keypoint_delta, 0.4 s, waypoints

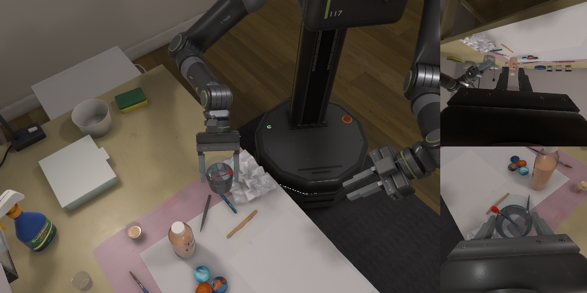R -52 869 521, 0 68 -73, -100 0 0, 76. L 255 788 428, -79 60 -11, 13 0 -99, 20. Camera 1709, -5 81 58, 100 6 0

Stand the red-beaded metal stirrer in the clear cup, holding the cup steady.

R445500545447500482462500530 L500500500500500500500500500
